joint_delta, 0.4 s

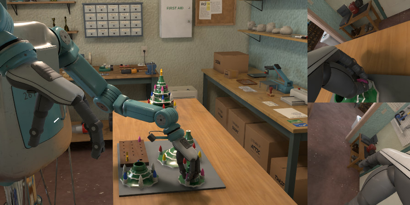R joints 48 67 -17 119 68 -96 33, 429 -371 413, 0 0 -100, 100 0 0, 96, tips 15 -12 123, 21 106 124, 4 106 125. L joints 26 29 -32 78 39 -51 -4, 519 235 45, 0 1 -100, -91 41 0, 4, tips 16 -37 124, 24 -56 125, 7 -57 126. Torso joints 509. Base. Camera 707 -797 619, -28 92 -28, 96 28 -2

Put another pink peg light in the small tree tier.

L500500500499500500500506t500503500i500497500m500497500 B500500500
